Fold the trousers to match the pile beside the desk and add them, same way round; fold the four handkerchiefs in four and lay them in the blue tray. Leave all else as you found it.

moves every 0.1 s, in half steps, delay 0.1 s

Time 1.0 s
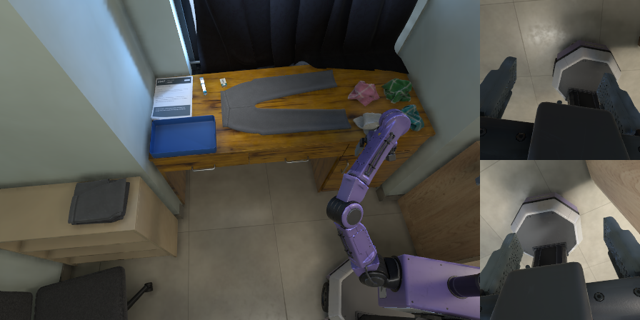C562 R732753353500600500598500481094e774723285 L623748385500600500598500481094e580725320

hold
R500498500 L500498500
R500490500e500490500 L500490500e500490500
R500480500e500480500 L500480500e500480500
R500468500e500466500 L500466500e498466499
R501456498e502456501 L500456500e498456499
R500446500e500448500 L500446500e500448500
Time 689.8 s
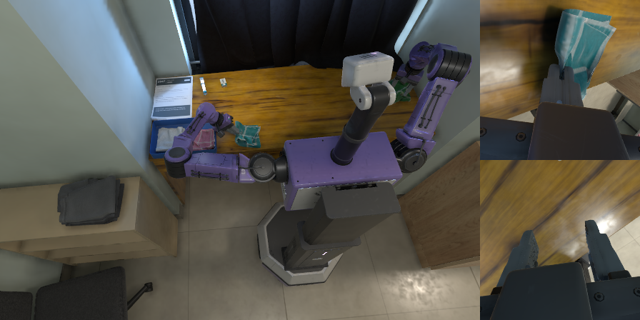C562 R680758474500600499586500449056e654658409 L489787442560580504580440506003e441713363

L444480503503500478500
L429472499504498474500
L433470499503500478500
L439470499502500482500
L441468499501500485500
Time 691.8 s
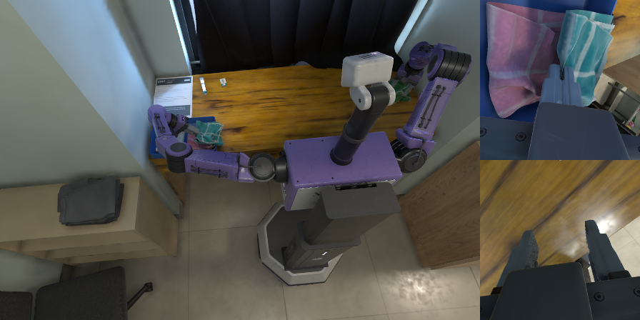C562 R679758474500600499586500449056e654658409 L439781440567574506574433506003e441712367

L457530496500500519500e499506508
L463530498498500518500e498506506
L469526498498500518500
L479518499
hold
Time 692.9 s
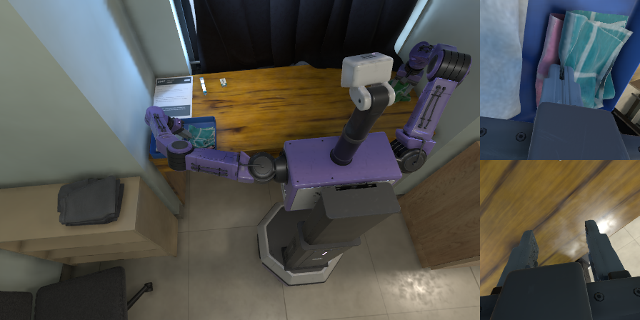C562 R679758474500600499586500449056e654658409 L429788439554584505584445506003e442713370

L500502500497500522500
L500502500496500530500
L498502499498500533500
L492502499498500533500
L485502499498500533500
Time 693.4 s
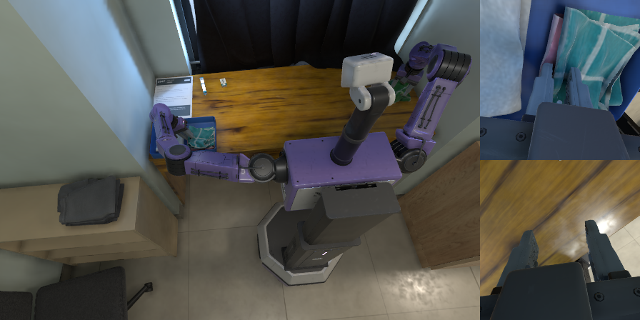C562 R680758474500600499586500449056e654658409 L429789439539592503592461507018e441712365

L481502500497500535500
L482498498497500535504
L488482498499500529500
L497466497500500525500
L503452497499500521500
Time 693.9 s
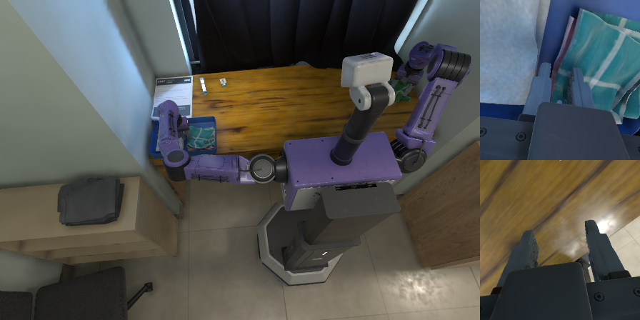C562 R679758475500600499586500449056e654658409 L426786438515599501599485508022e441713359

L508450494498500518508
L520452490497500514500
L534458486499500510500
L544462481499500508500
L549462480499500508500
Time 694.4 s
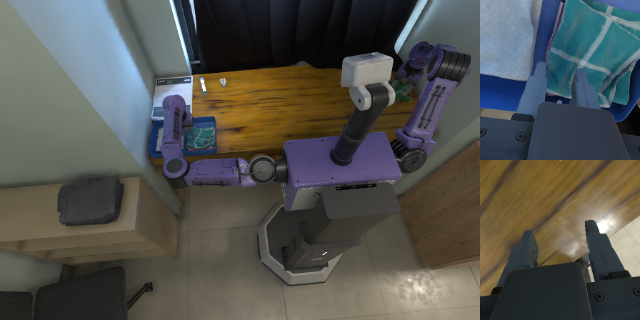C562 R679758475500600499586500449056e654658409 L430777437505600501600495508030e440715354

L551462481499500508500
L548464482
L534476486499500504500
hold
hold
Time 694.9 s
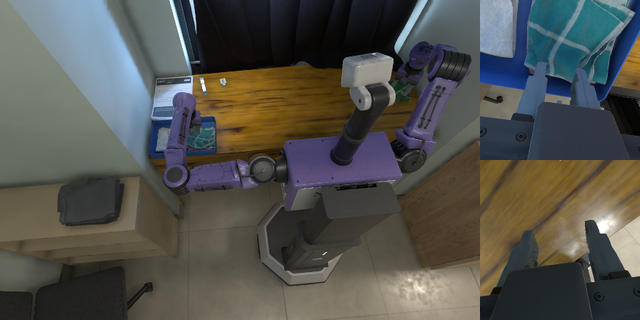C562 R680758474500600499586500449056e654658409 L439770433499600500600500508030e441718349

hold
hold
L516504490500502500504e501498492
L530510480
L539514471
L540514467499500497500
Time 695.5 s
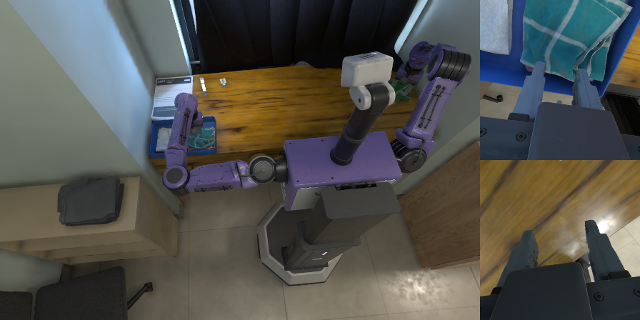C562 R679758475500600499586500449056e654658409 L442771431500600500600500508034e441719346

L540514467
L540514469
L528510478
hold
hold
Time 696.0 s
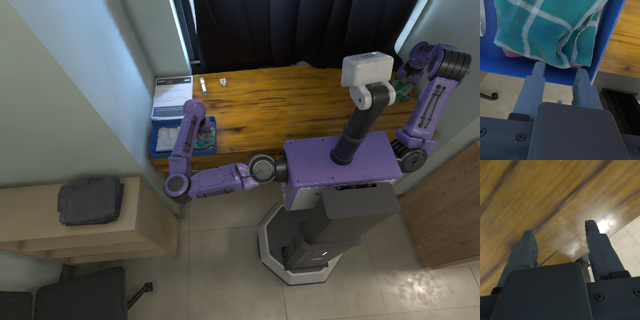C562 R679758474500600499586500449056e654658409 L450774425500600500600500508034e442721342

hold
hold
L505514497500500500497
L511528493
L516540490
L516542490
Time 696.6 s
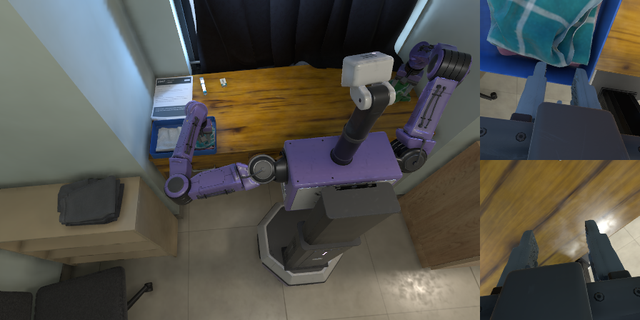C562 R680758474500600499586500449056e654658409 L451776424501600499600500508031e442722341

L511538493501500503500
L505532497
L503528499
L500524500
L500516500
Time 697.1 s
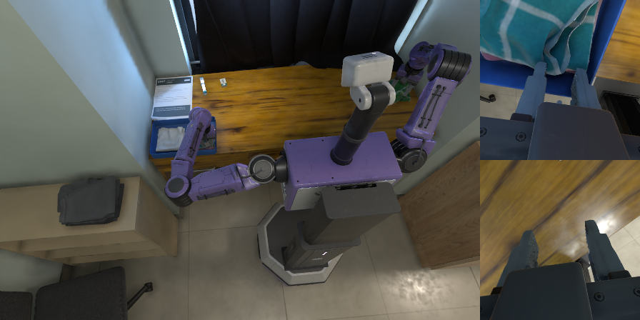C562 R680758474500600499586500449056e654658409 L453784423499600500600501508031e443723340

L500508500
hold
hold
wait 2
L499500502501500498469
hold
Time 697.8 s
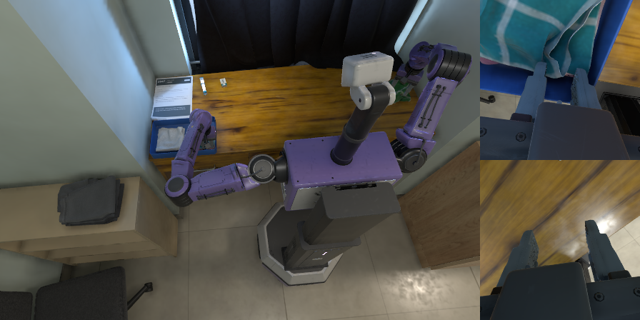C562 R679758474500600499586500449056e654658409 L453786423499600500600501508031e443723340

hold
L501500503
hold
hold
hold
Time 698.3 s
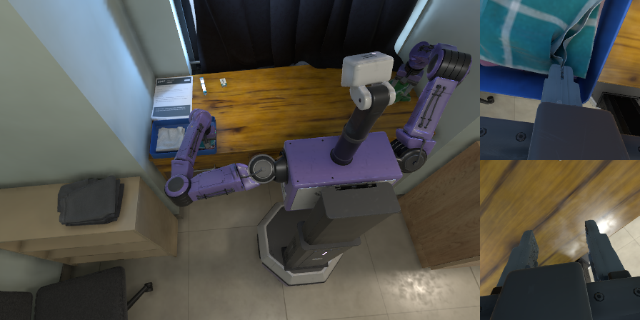C562 R679758474500600499586500449056e654658409 L453786424500600500600500508001e443722341

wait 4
L504498499
L509498497
L516498495
L516498495
L516500497500498500500
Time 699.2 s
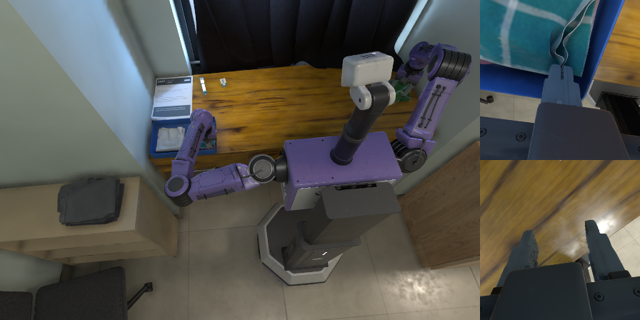C562 R679758474500600499586500449056e654658409 L455786423500600500600500508001e443722340

L513502498
L513502498
L511502497
L509502499
hold
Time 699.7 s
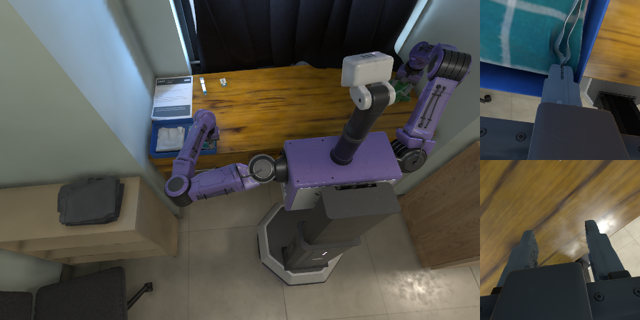C562 R679758474500600499586500449056e654658409 L458786423500600500600500509001e443722340

hold
hold
L498500499497502501511
hold
L496498501
hold
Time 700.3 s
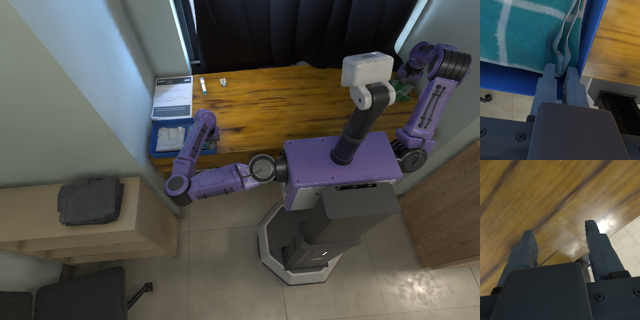C562 R679758474500600499586500449056e654658409 L458786423500600499600500508012e442722341

hold
L497496501
L499482502
L499466502
L499454502
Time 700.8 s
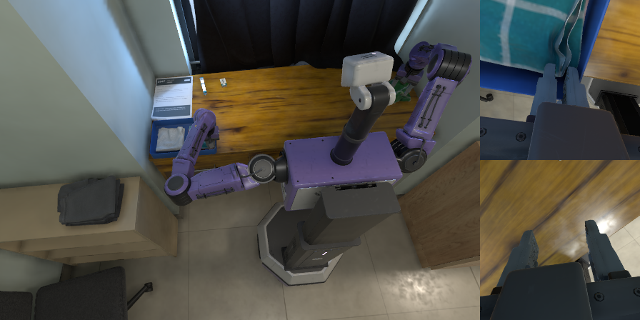C562 R679758474500600499586500449056e654658409 L457785423500600499600500508012e442722341

L496450505500500500528
L484450516
L470452528
L459452535
L458456537
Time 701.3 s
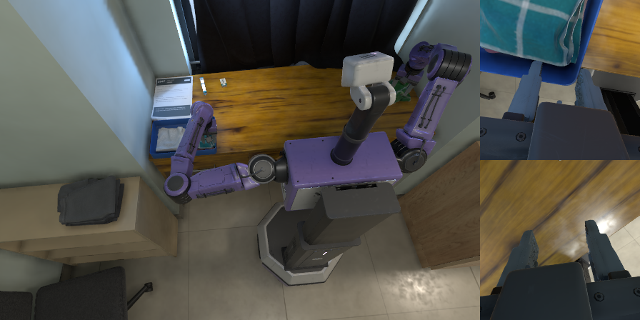C562 R680758474500600499586500449056e654658409 L455775425500600499600500508040e442721343

L470468526
hold
hold
hold
L500500500
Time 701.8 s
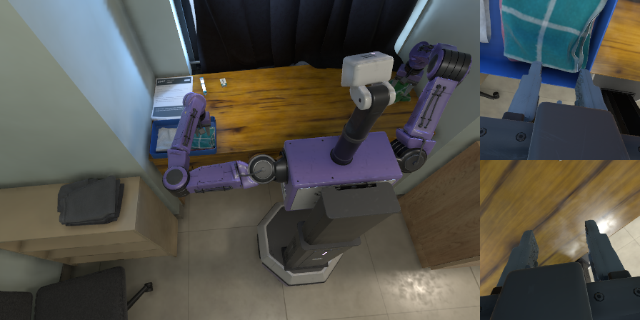C562 R680758474500600499586500449056e654658409 L449769430500600499600500508040e441718347

hold
R503506503500502500490 L510496508504506499506
R509514511500504500500 L528488518511518497500
R513522517502506501500 L544480527520528496500
R516528520502508501500 L554474533523534495500
R516530520502508501500 L558472534525534496500
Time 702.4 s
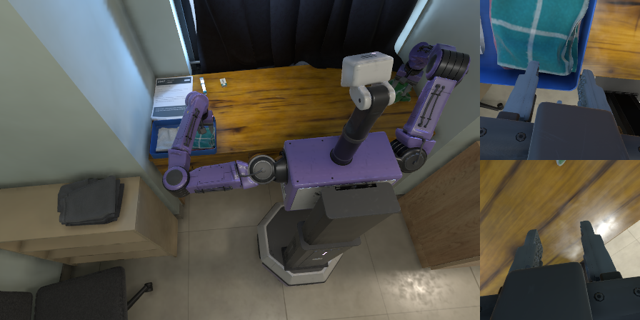C562 R681761477500600500585500447046e655660412 L455767434502600508600498494046e441718347

R516528520501508498500 L558472534525534496500
R516528520501508498500 L558474534525534496500
R516528520501508498500 L558474536523536495500
R518528521502508501500 L556474535523536495500
R518528523502508501500 L558472534523534495500
